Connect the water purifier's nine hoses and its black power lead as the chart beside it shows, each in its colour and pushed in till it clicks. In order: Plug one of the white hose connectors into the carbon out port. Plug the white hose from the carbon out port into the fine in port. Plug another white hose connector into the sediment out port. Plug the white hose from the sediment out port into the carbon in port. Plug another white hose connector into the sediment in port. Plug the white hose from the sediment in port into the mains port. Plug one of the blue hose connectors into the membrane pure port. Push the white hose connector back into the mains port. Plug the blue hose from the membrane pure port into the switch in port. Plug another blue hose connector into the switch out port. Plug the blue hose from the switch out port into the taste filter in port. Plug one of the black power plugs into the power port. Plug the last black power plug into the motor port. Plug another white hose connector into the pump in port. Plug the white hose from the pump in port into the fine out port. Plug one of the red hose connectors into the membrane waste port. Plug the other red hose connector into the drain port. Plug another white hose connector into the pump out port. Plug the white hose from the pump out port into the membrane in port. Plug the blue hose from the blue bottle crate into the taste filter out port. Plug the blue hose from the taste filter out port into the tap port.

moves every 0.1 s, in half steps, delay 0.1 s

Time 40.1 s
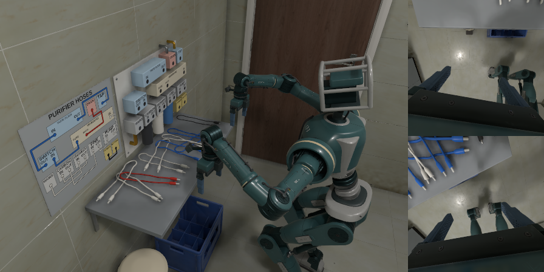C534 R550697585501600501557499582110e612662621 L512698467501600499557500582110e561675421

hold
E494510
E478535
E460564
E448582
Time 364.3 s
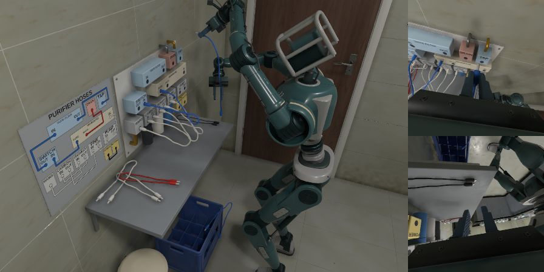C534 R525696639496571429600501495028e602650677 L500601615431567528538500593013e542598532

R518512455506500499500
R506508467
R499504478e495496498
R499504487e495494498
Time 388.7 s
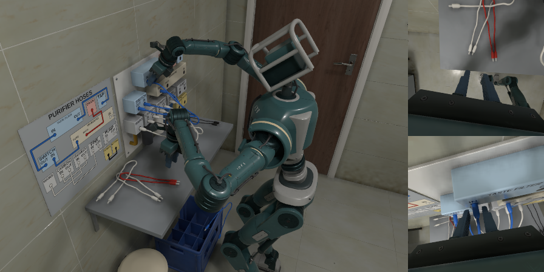C534 R448633557444580523538500593028e538609586 L476682476484598510552500585028e512646403

R545454488498498494500
R559468505497498493500
R573486530496498491500
R581508553495496489500
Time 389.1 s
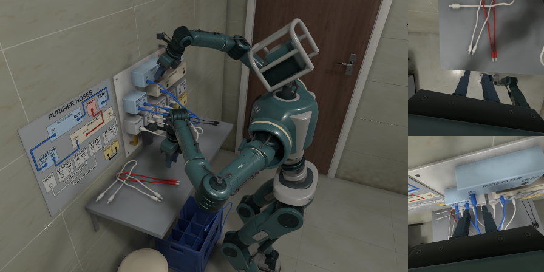C534 R459625557447582520537500593028e544604593 L476682476484598510552500585028e512646403

R581524563495496489500e549502594
R579536569495496487500e552510593
R579538569496496486500
R581542568496496486500
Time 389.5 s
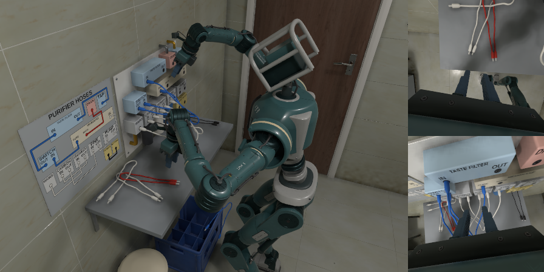C534 R476630570453587516533501594028e555605613 L476681476484598510552500585028e512647403

R580544566496496486500
R577550565496498486500
R576554566496498486500e561534567
R573558565495496487500e566538563
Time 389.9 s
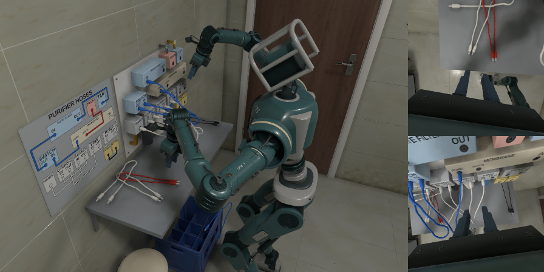C534 R493640584460591513531500595028e568612629 L476681476484598510552500585028e512646403

R572558563495496487500
R571560559496496486500
R570562557497496488500
R570564557497498488500
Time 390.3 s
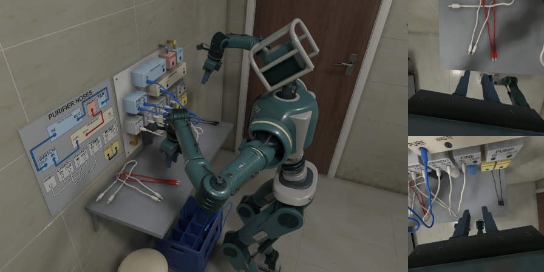C534 R508652597468594509528500596028e582623641 L476681476484598510552500585028e512646403

R570566557497498488500
R567566556497496488500
R566566554497496488500
R560562550498498490500
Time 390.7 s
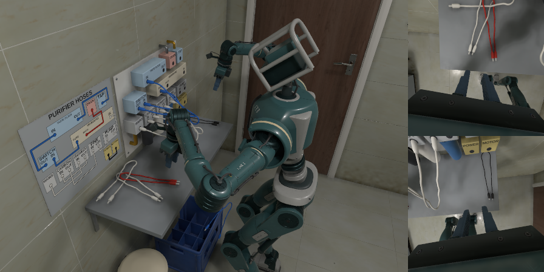C534 R523667610475597506526500597028e598635647 L476681476484598510552500585028e512646403

R554556545497498493500
R543544536497498493500
R532532525500498494500
R516518513
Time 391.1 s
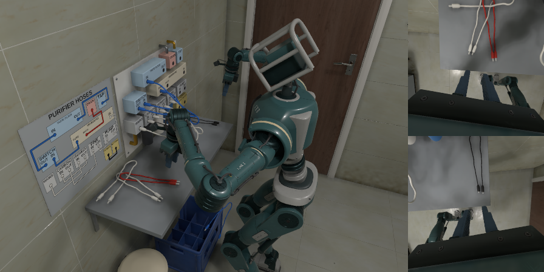C534 R533678619480598504524501597028e610643648 L476681476484598510552500585028e512646403

hold
R500500500
hold
R503498501 L501500497
R519498503 L496500486
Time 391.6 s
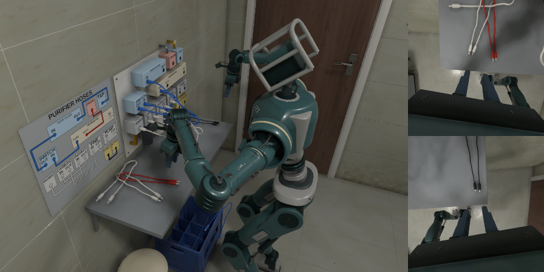C534 R535679620481598505524500597028e611643648 L476681476484598510552500585028e512646403

R540500503 L497500473
R561500505 L512500462
R570498507499500498500 L532500458
R563498506 L543500458
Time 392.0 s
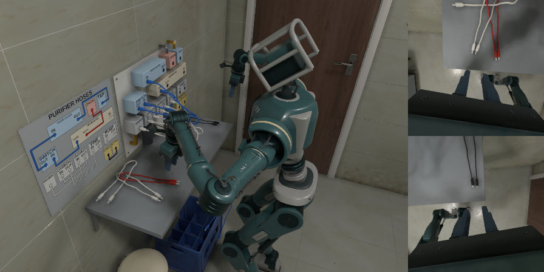C534 R544679621481598505524500597028e622648646 L477682470484598510552500585028e519649398

R550500505 L546500461
R529500503 L541500469
L532502478
L516502487
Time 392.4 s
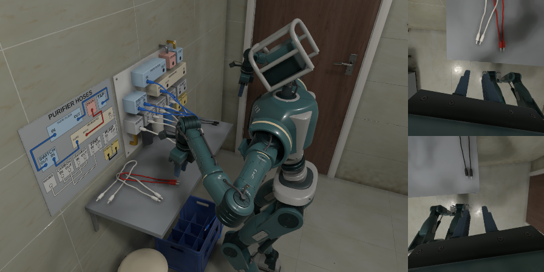C534 R553679622481598505524500597028e629652644 L486681462483598510552500585028e529652393

hold
hold
hold
B500499500
B500495500
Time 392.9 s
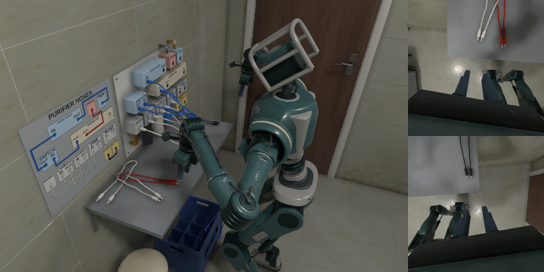C534 R553679622482598505524500597028e629652644 L488682461483598510552500585028e530653393

B500491500
R501502502498500501500 B500486500
B500482500
B500477500
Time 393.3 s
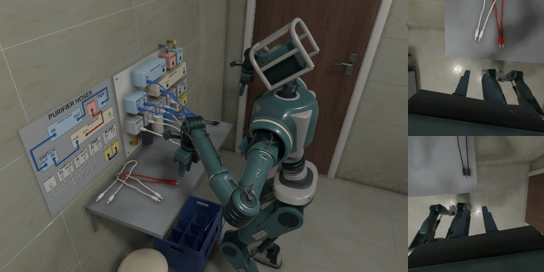C534 R555679626482598504524500597028e631652649 L489682465484598510552500585028e532653398

B500474501
B500471501
B500468500
B500465500
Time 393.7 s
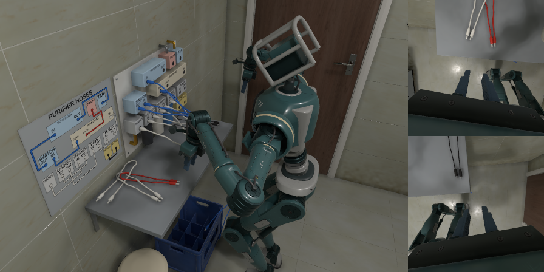C534 R559679637482598504524500597028e636652660 L494682476484598510552500586028e536653409

B500463501
B500463501
B500462500
L500500500 B500462500
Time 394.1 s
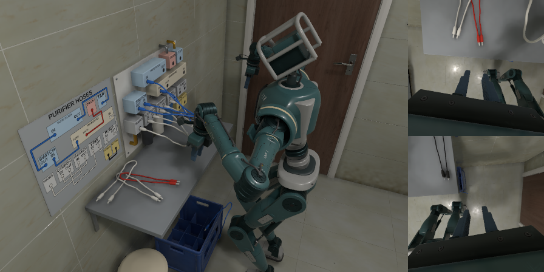C534 R565679651482598504524501597028e642652675 L500682490484598510552500586028e543653424

B500463501
B500465501
B500466500
B500468500
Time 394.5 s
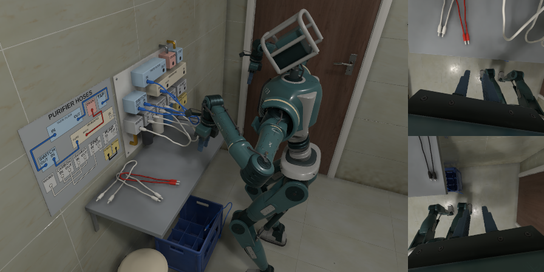C534 R570679664482598504524501597028e646652686 L505682503483598510552500586028e547653435

B500472500
B500475501
B500479500
B500483500
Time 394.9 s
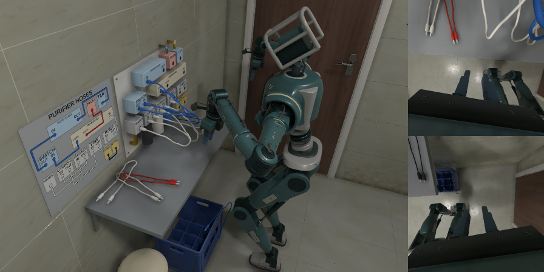C534 R575679676482598504524501597028e651652698 L510682515483598510551500586028e552653447

B500488500
B500492500
hold
hold
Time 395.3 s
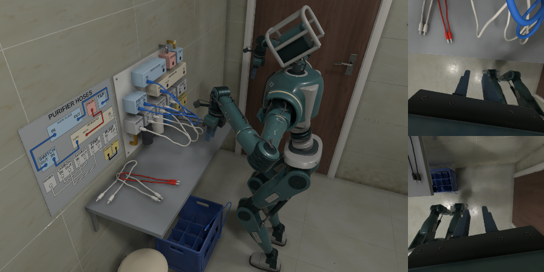C534 R577679681482598504524501597028e653652703 L512682520483598510552500586028e554653452

hold
hold
hold
L502494510500506500500
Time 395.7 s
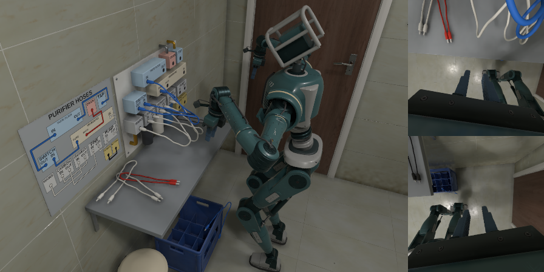C534 R577679681482598504524501597028e653652703 L512682520484598510552500586028e554653452

L503488518501514502500
L505482528502522504500
L508478536503528503500
L511474543503534503500
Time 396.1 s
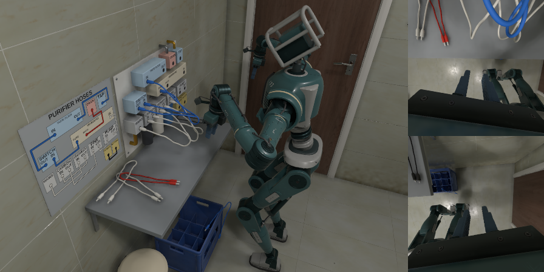C534 R577679681482598504524500597028e653652703 L513679525483598512561500579028e550651454

L510472546503536503500
L511470547503538503500
L512470549503538503500
L512470549503538503500
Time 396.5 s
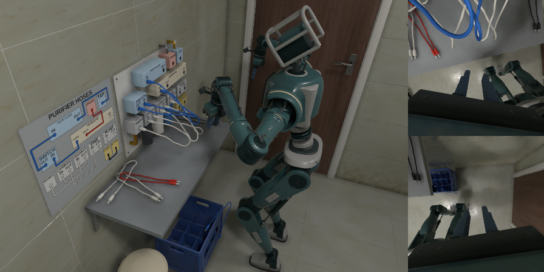C534 R577679681482598504524500597028e653652703 L515673533485597518578500562028e545648457

L512470549505538502500
L512470549505538502500
L512470549505538502500
L513472547505536502500
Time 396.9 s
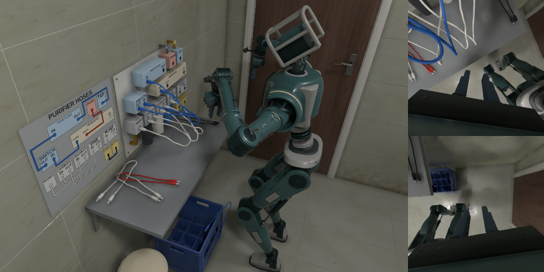C534 R577679681482598504524500597028e653652703 L518666545490596526594500534028e534643464

L513474547505536502500e473474529
L511476547504538500500e470476532
L512478549504538500500
L512484549506538500500
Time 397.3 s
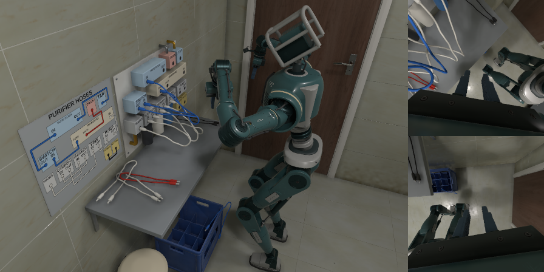C534 R577679681482598504524500597028e653652703 L521661555498595530600500507028e527638471

L509488548506538500500
L509494548504538500500
L507498549504536500500
L507504549506536498500
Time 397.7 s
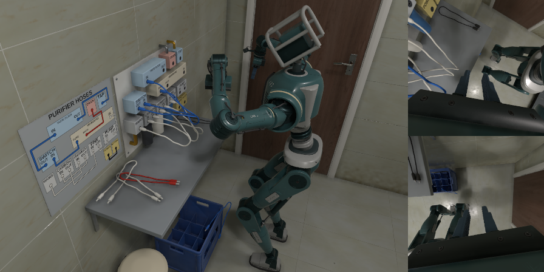C534 R577679681482598504524500597028e653652703 L523659566507594533598500479028e521636480

L507508549506538498500
L506514550504538498500e473498544
L504518550504538498500
L503522549506536498500
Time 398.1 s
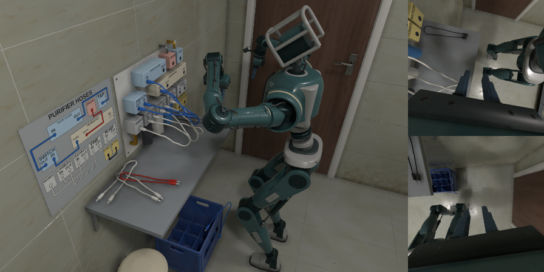C534 R577679681482598504524500597028e653652703 L524661576518593533588500452028e514636490

L503526549506536498500
L501532549504538498500
L499536550504538498500
L499542548503536497500
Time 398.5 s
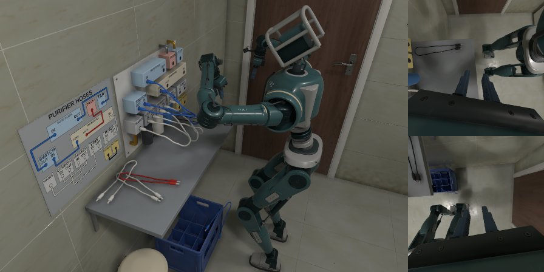C534 R577679681482598504524500597028e653652703 L524667587529591529571500430028e509640501

L499546548503536497500
L499550548503538497500e484524561
L497552549503538497500e488522564
L495554550503536497500
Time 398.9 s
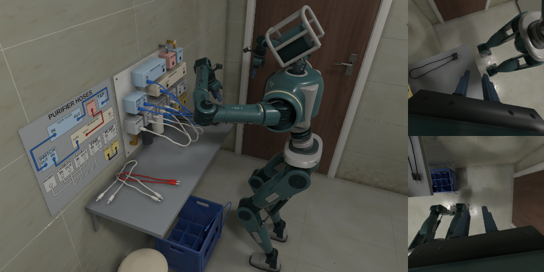C534 R577679681482598504524500597028e653652703 L524677597539590521548500412028e505646515

L497554549503536497500
L497554549503536497500
L497554549500538496500
L494554548500538496500
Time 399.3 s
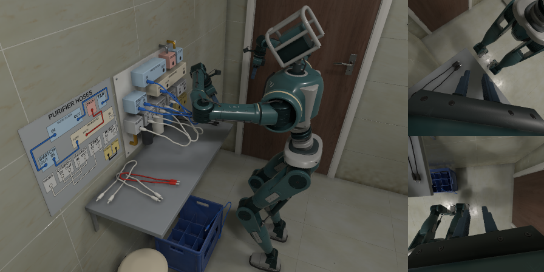C534 R577679681482598504524500597028e653652703 L523688608546588511523500403028e504653531

L496552547501538497500
L496554547501536497500
L496554547500536496500
L494554544500534496500e529514579
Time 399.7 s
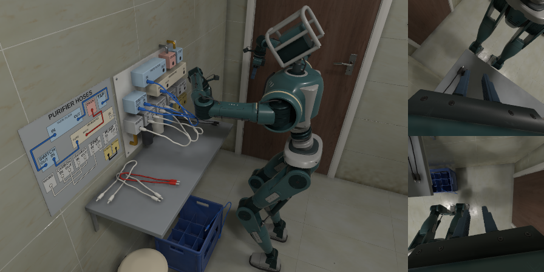C534 R577679681482598504524500597028e653652703 L522700618551586497495500400028e508658549

L496552536499530498500
L496546521500522500500
L498540510500512500500
L498528501
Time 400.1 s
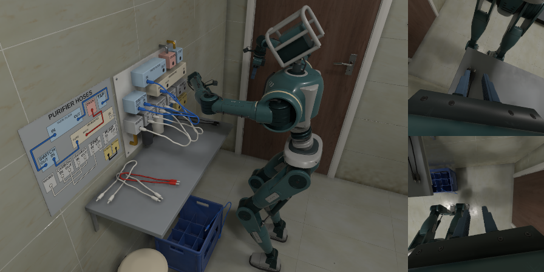C534 R577679681482598504524500597028e653652703 L521710625551585486475500403028e513662560

L500516500500502500500
L498506501
hold
L500500500
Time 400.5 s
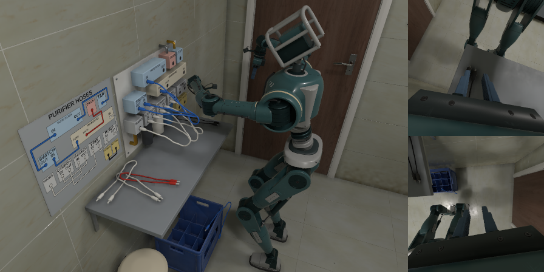C534 R577679681482598504524500597028e653652703 L521713625551585486473500404028e514663561

hold
hold
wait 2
L503522501501502502500
L504544500502504506500
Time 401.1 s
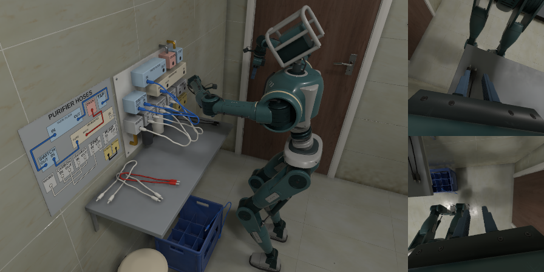C534 R577679681482598504524501597028e653652703 L521713625551585486473500404028e513663561

L506550500
L502542499502502504500
L502530499501502502500
L500516500
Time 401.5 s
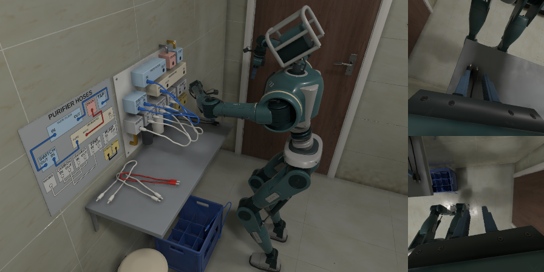C534 R577679681482598504524501597028e653652703 L522723625548586486471500404028e514668561

L500506500
hold
hold
hold
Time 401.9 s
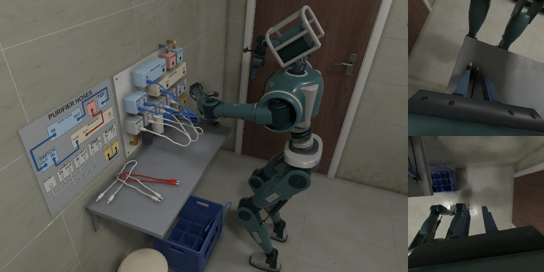C534 R577679681482598504524501597028e653652703 L522725625548586486471500404028e515668561

L500500500500500500493
hold
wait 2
L496500502501500502500
L486502504503500507500
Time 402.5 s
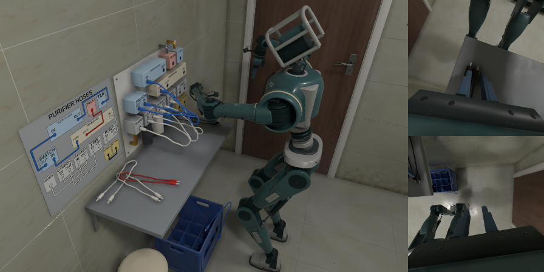C534 R577679681482598504524501597028e653652703 L522725625548586486471500404021e515668561

L477504503503500512500
L473504503504500514500e495484498
L476506504504500514500
L480512504504500514500
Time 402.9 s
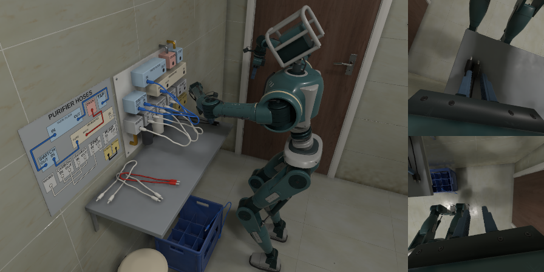C534 R577679681482598504524501597028e653652703 L518725626542590487471500404021e514666560

L486518504
L492520501502500504500
L498516501
L500508500
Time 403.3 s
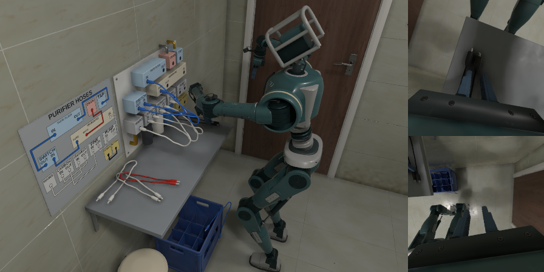C534 R577679681482598504524501597028e653652703 L515729626536593489471500404021e514667560

L500504500
hold
L500504500500500500479
hold
hold
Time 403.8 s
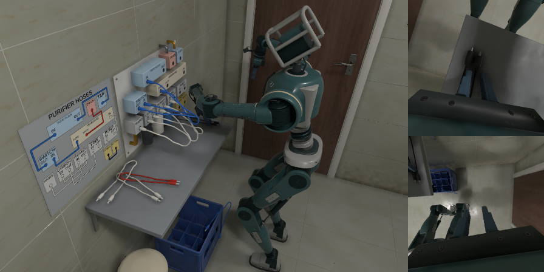C534 R577679681482598504524500597028e653652703 L515729626536593489471500404020e514667560

hold
hold
hold
hold
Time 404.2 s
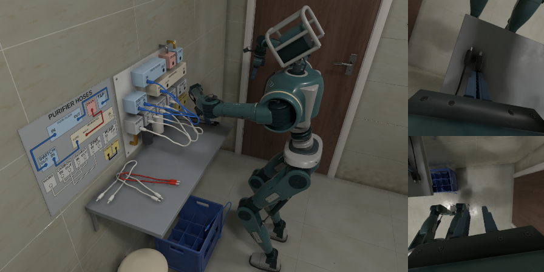C534 R577679681482598504524500597028e653652703 L514729626536593489471500404003e514667560

hold
L501504497
L499504492
L498502484
L494502476
L494502474
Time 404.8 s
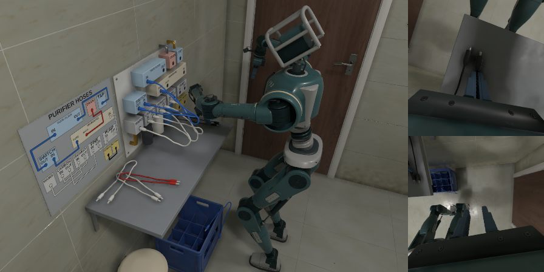C534 R577679681482598504524501597028e653652703 L514729624536593489471500404003e512667557

L493502477
L495502483498500501517
hold
hold
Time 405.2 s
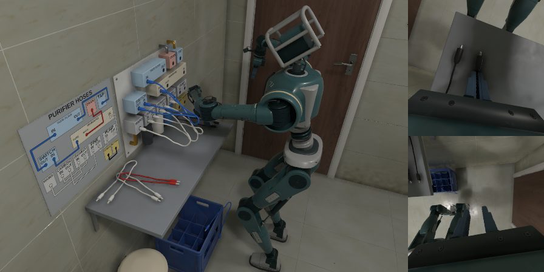C534 R577679681482598504524501597028e653652703 L513729620535593489471500404011e511667554

hold
hold
hold
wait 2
L504494498499500498500
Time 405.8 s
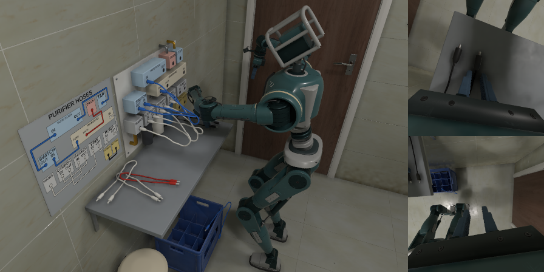C534 R577679681482598504524501597028e653652703 L513729620535593489471500404020e511667554

L510482498500500494500
L517476499498500490508
L523484497496500486500
L525492498496500486500
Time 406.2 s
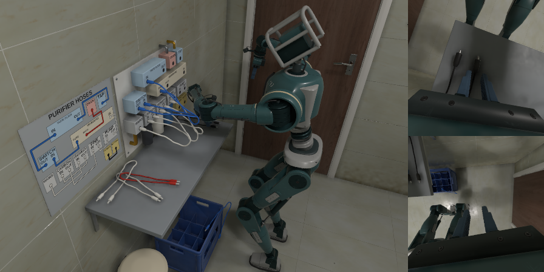C534 R577679681482598504524501597028e653652703 L516726619542590488471500404028e511667554

L524496496495500487500
L518496497496500491500
L510498498498500494500
L506498500
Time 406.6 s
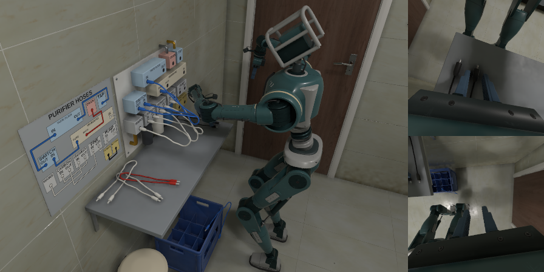C534 R577679681482598504524501597028e653652703 L520725619548587485471500404028e512668554

hold
hold
hold
L504504498500502496500
L507508497500504494500
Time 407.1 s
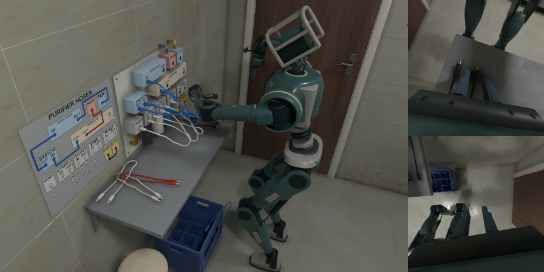C534 R577679681482598504524501597028e653652703 L521725619549586485471500404028e512669554

L507514497500504496500
L504518498499504498500e504502505
L499518498
L500514500
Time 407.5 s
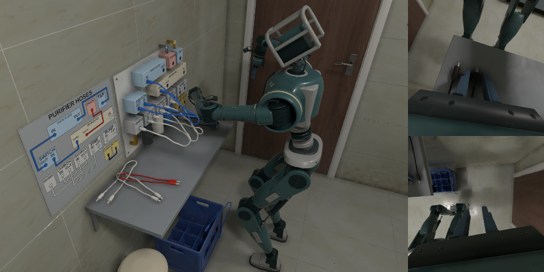C534 R577679681482598504524500597028e653652703 L522728618550585483468500405028e512670556

hold
L500504500501500502472
hold
hold
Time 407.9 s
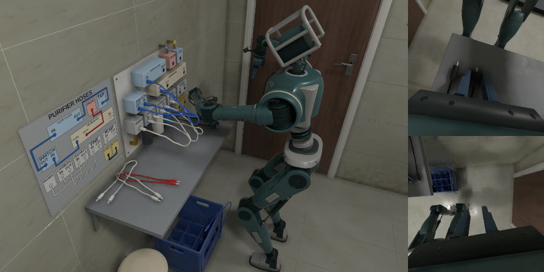C534 R577679681482598504524500597028e653652703 L521729618550585483468500405016e512670555

hold
hold
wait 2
L502492504
L503480503
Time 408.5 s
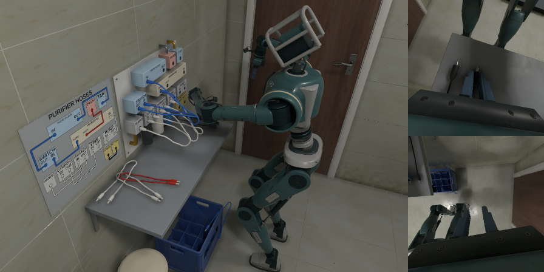C534 R577679681482598504524500597028e653652703 L521729618550585483468500405013e512670555

L501466502
L500462500
L499476498499500498500
hold
